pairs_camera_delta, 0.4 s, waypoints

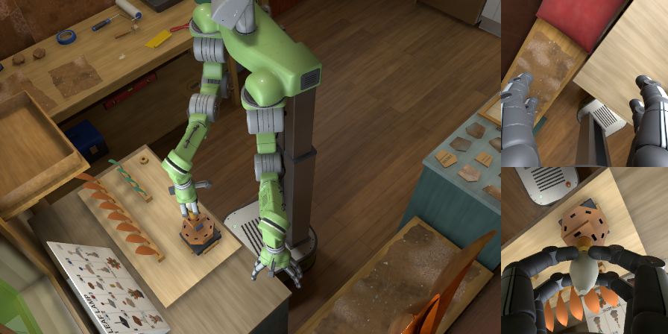R -209 142 1539, 6 60 80, 17 78 -60, 10, tips 19 -14 129, 18 12 129, -18 12 129, -18 -12 130. L 86 356 1420, 7 75 66, -97 -10 22, 126, tips 18 74 147, 18 -74 147, -18 -74 147, -18 74 147. Base. Camera 1540, -6 -60 -80

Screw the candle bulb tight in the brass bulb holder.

R: position x=+0 y=-2 z=-1 rotation rx=+2.9 ry=+29.6 rz=+39.8 grip=-10 thumb thumb_x=+0 thumb_y=+2 thumb_z=-2 index index_x=+0 index_y=-6 index_z=-3 middle middle_x=+0 middle_y=-5 middle_z=-2 ring ring_x=+0 ring_y=+6 ring_z=-4 | L: position x=+0 y=+0 z=+0 rotation rx=-0.1 ry=-0.1 rz=+0.1 | base forward=+0 left=+0 turn_left=+0.0
